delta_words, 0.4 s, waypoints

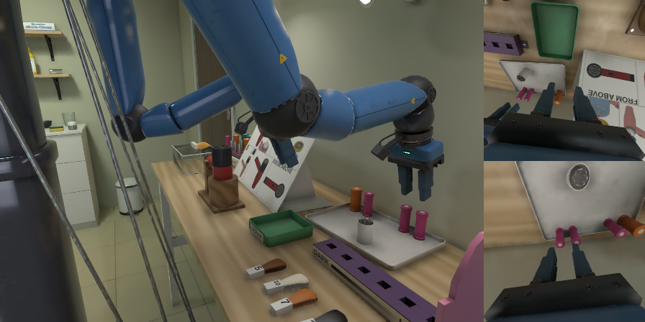R 385 254 637, 22 97 14, -49 -1 87, 32. L 113 205 754, 36 93 3, -28 8 96, 37. Base. Camera 377, -1 26 97, 100 3 0

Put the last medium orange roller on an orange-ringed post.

R right 23 down 23 away 3 ccw 1 tipright 1 L right 0 B500500500
